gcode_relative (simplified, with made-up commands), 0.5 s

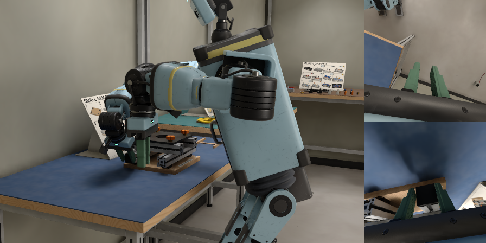R 423 -207 55, -24 -52 -82, 91 -41 -1, 39. L 302 414 212, 0 0 -100, 23 97 0, 22. Base. Camera 191 1578 525, 1 -98 -17, -100 -1 1

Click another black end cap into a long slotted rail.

T1 G91 G1 X-3.5 Y-8.6 Z-1.9 A0.0 B0.0 C0.0 S28.8
